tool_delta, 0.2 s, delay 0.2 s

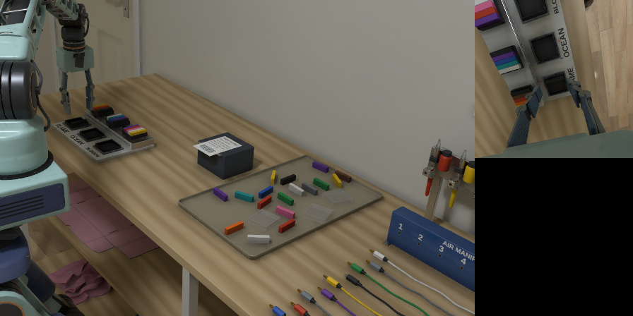R -452 690 1672, -1 100 2, -78 1 -62, 60. Base. Camera 1533, 3 45 89, 100 -6 0

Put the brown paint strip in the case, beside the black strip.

R565454462501493515500
